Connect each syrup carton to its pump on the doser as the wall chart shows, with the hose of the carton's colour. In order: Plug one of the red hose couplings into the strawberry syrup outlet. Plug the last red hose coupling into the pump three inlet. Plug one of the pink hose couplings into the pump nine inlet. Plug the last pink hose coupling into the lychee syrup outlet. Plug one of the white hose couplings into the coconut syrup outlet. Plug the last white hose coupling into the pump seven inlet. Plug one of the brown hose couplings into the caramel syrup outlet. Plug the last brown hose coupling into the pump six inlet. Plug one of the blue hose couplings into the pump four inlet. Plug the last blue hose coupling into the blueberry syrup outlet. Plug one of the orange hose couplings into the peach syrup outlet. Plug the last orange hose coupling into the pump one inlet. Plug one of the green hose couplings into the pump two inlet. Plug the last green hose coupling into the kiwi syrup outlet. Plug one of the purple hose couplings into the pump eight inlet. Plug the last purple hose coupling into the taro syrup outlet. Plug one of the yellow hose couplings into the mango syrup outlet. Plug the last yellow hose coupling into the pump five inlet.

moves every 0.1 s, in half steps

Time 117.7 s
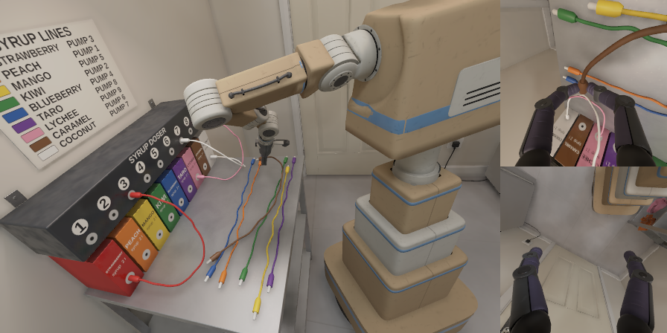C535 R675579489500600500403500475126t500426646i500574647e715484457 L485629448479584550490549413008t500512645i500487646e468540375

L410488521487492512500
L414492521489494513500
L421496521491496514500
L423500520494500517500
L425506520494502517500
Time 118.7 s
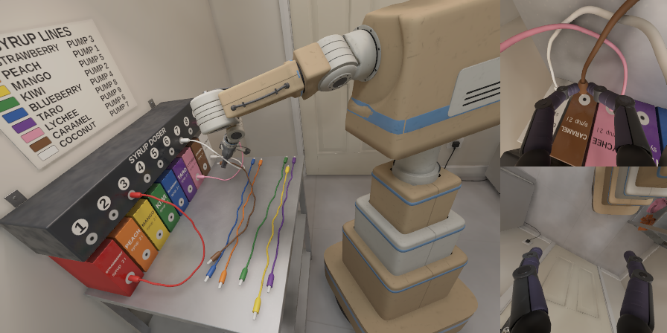C535 R675579489500600500403500475126t500426646i500574647e715484457 L439634459454580538480533408008t500512645i500487646e468548383

L452518511500502511500e502514520
L468508508502500507500
L482506504
L491500501
L498498499
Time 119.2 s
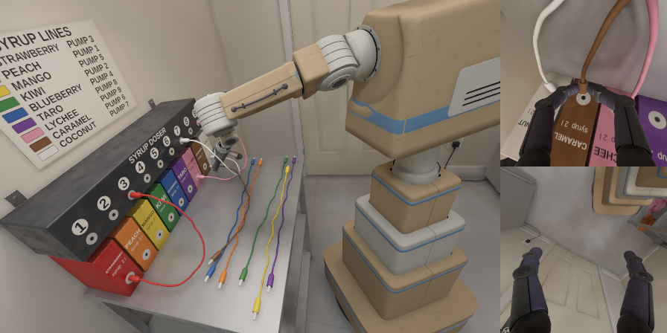C535 R675579489500600500403500475126t500426646i500574647e715484457 L431637462451578539478532408008t500512645i500487646e468551387

L501496498
hold
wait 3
L493494502
L486494504500498500500
L483496505
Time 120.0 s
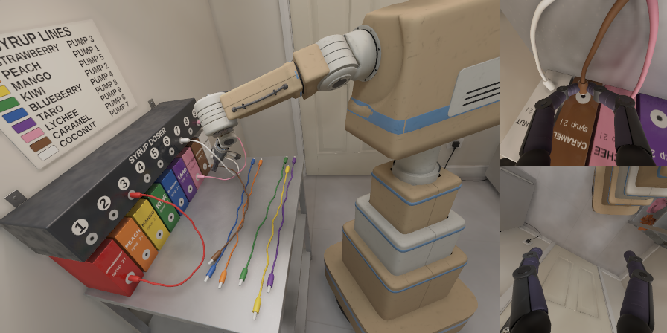C535 R675579489500600500403500475126t500426646i500574647e715484457 L429637462450578538479532408008t500512645i500487646e468551387

L482496504
L482496504
L483496505
L483494505502500501500
L486494504
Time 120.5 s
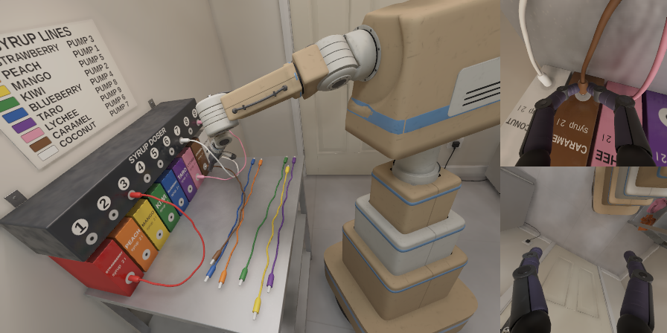C535 R675579489500600500403500475126t500426646i500574647e715484457 L424637463451578538479532408008t500512645i500487646e468552389

L487494502
L487496502
L490498503
L489496502
L483496505
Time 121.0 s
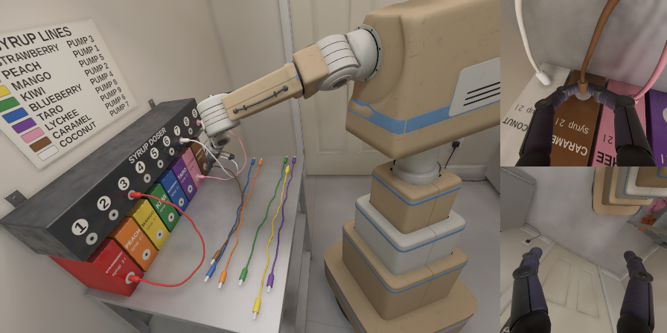C535 R676579489500600500403500475126t500426646i500574647e715484457 L422637464451578539478532408008t500512645i500487645e469553390

L477496505
L472496507
L470498506
L479498505
hold
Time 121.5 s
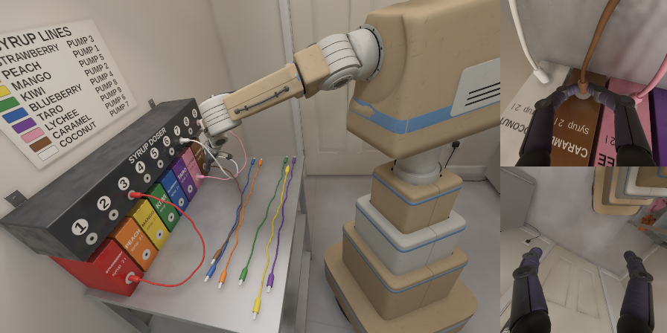C535 R676579489500600500403500475126t500426646i500574647e715484457 L420637465451578538478532408007t500512645i500488645e469554392

L487498502
L494496500
L501496496
L508496496
L508496496
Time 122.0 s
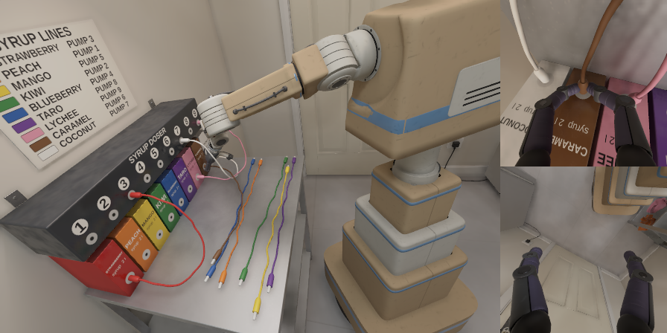C535 R675579489500600500403500475126t500426646i500574647e715484457 L421637464450578539479532408007t500512645i500488645e469553390

hold
hold
hold
L506494496t500477487i500533480
L508492496t500492496i500513495
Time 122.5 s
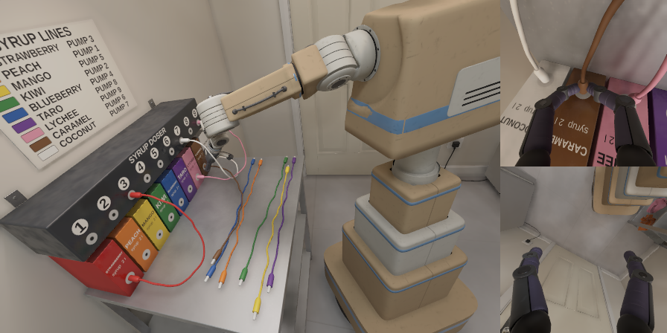C535 R675579489500600500403500475126t500426646i500574647e715484457 L421637464450577539479532408007t500512645i500488645e469553390

L513488492t500501500i500499500
L523482489499500497500t500503500i500497500
L539476484499498496500t500505500i500495500
L551472482500498494500t500516501i500485501
L564474480500498489500
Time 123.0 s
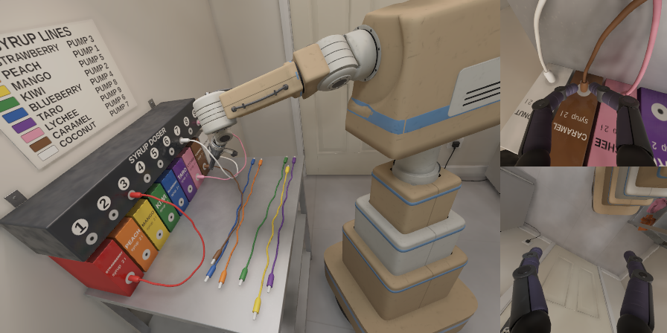C535 R675579489500600500403500475126t500426646i500574647e715484457 L428633462452579538480533408021t500519645i500481646e468549386

L573476479500498487500
L578480479501500485500t500504500i500495500
L579482479499500485500
L581484480499498485500
L581488480499498485500
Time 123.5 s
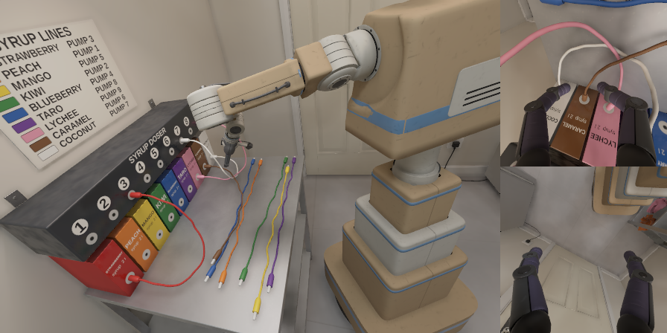C535 R675579489500600500403500475126t500426646i500574647e715484457 L448628457461584538486535408042t500530646i500471647e468544381

L584492479500498483500
L582492478500496483500
L582496478500496483500
L582500478500496483500
L587504471498492480500
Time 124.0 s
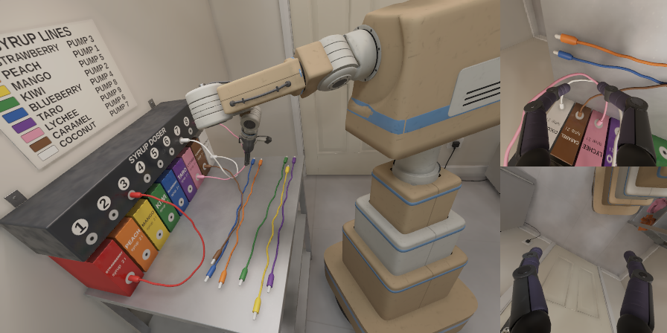C535 R675579489500600500403500475126t500426646i500574647e715484457 L470628451473589537494537407042t500530646i500471647e468543380

L587508463495490477500
L584514449493484476500
L570518433491480478500
L543514415488476481500
L513510403486472485500
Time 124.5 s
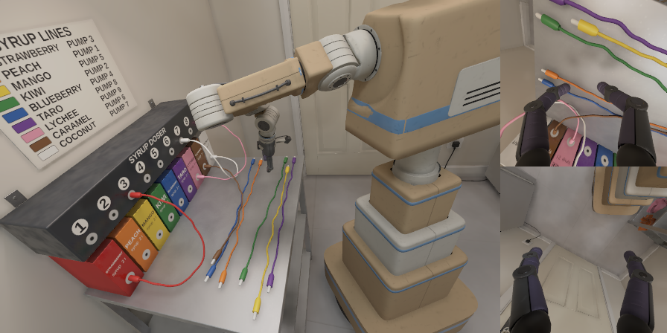C535 R675579489500600500403500475126t500426646i500574647e715484457 L489631439484594530513532406042t500530646i500471647e468542378

L490504397485472488500
L473498395484472490500e512440443
L464496396484474492500e518442443
L461494395483474494500
L460494397482476496500
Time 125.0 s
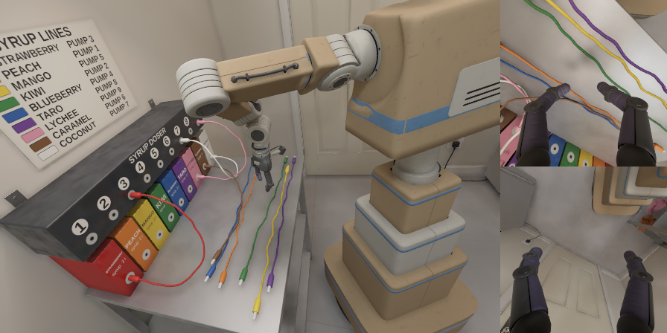C535 R675579489500600500403500475126t500426646i500574647e715484457 L483632409488599512541516410042t500530646i500471647e472527364

L460494397482476498500
L463496396481476500500
L469498396480476502500
L476500392480474503500
L485504393480474503500
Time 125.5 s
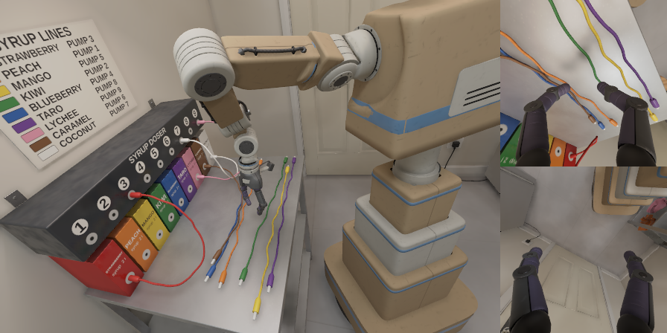C535 R675579489500600500403500475126t500426646i500574647e715484457 L475632383488599494559502419042t500530646i500471647e477516357

L492512391478474507500
L495516399476476513500
L491518412475476517500
L480518431476478519500
L455518452475480523500
